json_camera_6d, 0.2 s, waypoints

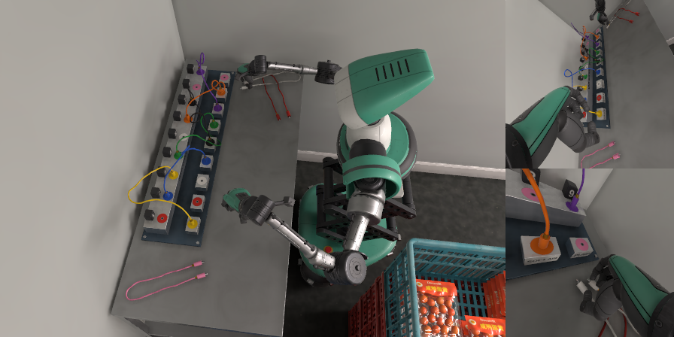R -34 -388 1851, 2 52 85, -57 -70 44, 12, tips 17 28 107, 17 66 108, 6 44 74, -10 40 66, -21 39 59. L -46 135 1243, -22 58 78, 36 79 -49, 12, tips 17 -28 107, 17 -66 108, 6 -44 74, -10 -40 66, -21 -39 60. Base. Camera 1412, -2 -52 -86
{"right": {"position": [-0.034, -0.388, 1.851], "rotation": [-0.823, 0.496, -0.278, -0.568, -0.696, 0.439], "gripper": 0.012, "thumb": [0.017, 0.028, 0.107], "index": [0.017, 0.066, 0.108], "middle": [0.006, 0.044, 0.074], "ring": [-0.010, 0.040, 0.066], "little": [-0.021, 0.039, 0.059]}, "left": {"position": [-0.046, 0.135, 1.243], "rotation": [0.908, -0.170, 0.383, 0.356, 0.795, -0.492], "gripper": 0.012, "thumb": [0.017, -0.028, 0.107], "index": [0.017, -0.066, 0.108], "middle": [0.006, -0.044, 0.074], "ring": [-0.010, -0.040, 0.066], "little": [-0.021, -0.039, 0.060]}, "base": [0.000, 0.000, 0.000]}

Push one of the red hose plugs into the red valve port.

{"right": {"position": [-0.034, -0.382, 1.862], "rotation": [-0.818, 0.500, -0.285, -0.576, -0.696, 0.430], "gripper": 0.011, "thumb": [0.017, 0.028, 0.107], "index": [0.017, 0.066, 0.108], "middle": [0.006, 0.043, 0.074], "ring": [-0.010, 0.041, 0.065], "little": [-0.021, 0.039, 0.060]}, "left": {"position": [-0.046, 0.135, 1.243], "rotation": [0.908, -0.170, 0.383, 0.356, 0.795, -0.491], "gripper": 0.012, "thumb": [0.017, -0.028, 0.107], "index": [0.017, -0.065, 0.108], "middle": [0.006, -0.044, 0.074], "ring": [-0.010, -0.040, 0.066], "little": [-0.021, -0.039, 0.060]}, "base": [0.000, 0.000, 0.000]}
